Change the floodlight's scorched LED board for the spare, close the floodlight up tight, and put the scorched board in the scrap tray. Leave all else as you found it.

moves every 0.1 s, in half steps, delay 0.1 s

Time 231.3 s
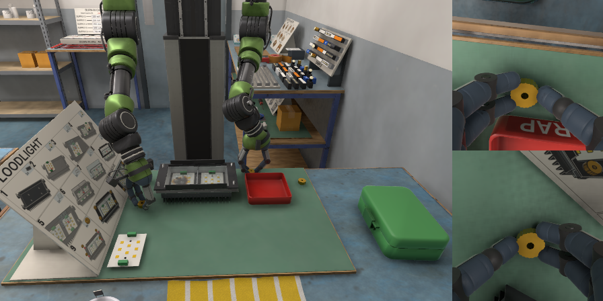C530 R444637415495600504426493567015t500484645i512516646m488516646e423529494 L527637460493600500600507505015t500516645i512485646m488483646e529534530

hold
hold
Rt500508497i500493497m500492497 Lt500494498i500505498m500505498
Rt500501500i500499500m500499500 Lt500499500i500501500m500501500
Rt500499500i500501500m500501500 Lt500501500i500499500m500499500
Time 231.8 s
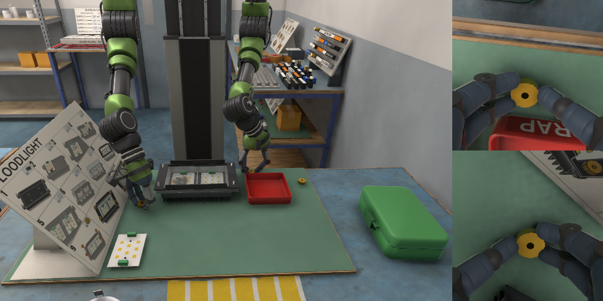C530 R444637415495600504426493567015t500484645i512516646m488516646e423529494 L527637459493600500600507506016t500517645i512485646m488483646e529534530

Rt500498500i500503500m500503500 Lt500502500i500497500m500498500
Rt500497500i500503500m500503500 Lt500503500i500496500m500497500
Ri500503500m500503500 L500500502t500503500m500497500
hold
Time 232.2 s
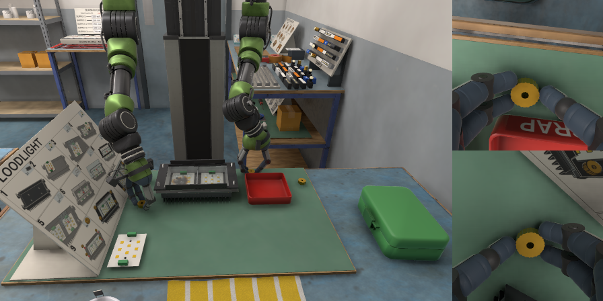C530 R444637415495600504426493567021t500481645i512519646m488518646e423529494 L527637459493600500600507505021t500519645i512482646m488481646e529534530

Rt500498500m500502500 Lt500502500
R500494502i500501500 L500494502i500499500
R500482502t500498500i500501500 L500482502i500498500
R500470502i500501500m500501500 L500470502t500501500m500499500
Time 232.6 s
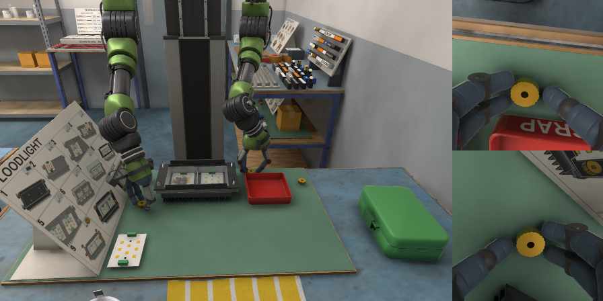C530 R444637415495600504426493567025t500478645i512521647m488521646e423529494 L527637459493600500600507505026t500522646i512480646m488479646e529534530

R500466502 L500466502
R500470502 L500472502i500499501
L500482502
hold
